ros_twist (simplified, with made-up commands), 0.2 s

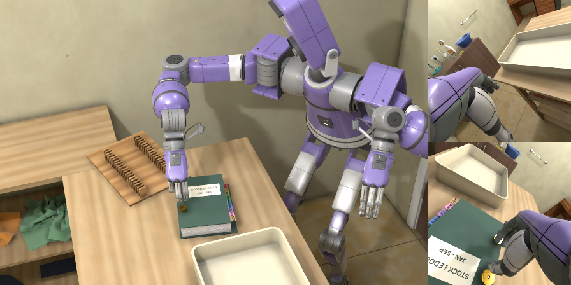R 560 -224 85, 0 0 -100, 82 57 0, 35, tips 15 22 124, 24 71 126, 6 71 125, -10 40 66. L 421 299 205, 0 0 -100, -97 -25 0, 96, tips 15 12 123, 21 -106 124, 4 -106 125, -13 -107 122. Base. Camera 1642 659 1378, -64 -45 -62, -55 83 -4

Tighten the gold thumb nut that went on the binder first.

right_twist: {linear: {x: 0.045, y: 0.033, z: 0.002}, angular: {x: 0.00, y: 0.04, z: 1.21}}
right_gripper: {position: 0.034}
right_thumb: {thumb_x: 0.000, thumb_y: 0.000, thumb_z: 0.000}
right_index: {index_x: 0.000, index_y: 0.000, index_z: 0.000}
right_middle: {middle_x: 0.000, middle_y: 0.000, middle_z: 0.000}
right_ring: {ring_x: 0.000, ring_y: 0.000, ring_z: 0.000}
left_twist: {linear: {x: 0.000, y: 0.000, z: 0.000}, angular: {x: 0.00, y: 0.00, z: 0.00}}
left_gripper: {position: 0.096}
left_thumb: {thumb_x: 0.000, thumb_y: 0.000, thumb_z: 0.000}
left_index: {index_x: 0.000, index_y: 0.000, index_z: 0.000}
left_middle: {middle_x: 0.000, middle_y: 0.000, middle_z: 0.000}
left_ring: {ring_x: 0.000, ring_y: 0.000, ring_z: 0.000}
cmd_vel: {linear: {x: 0.000, y: 0.000}, angular: {z: 0.00}}
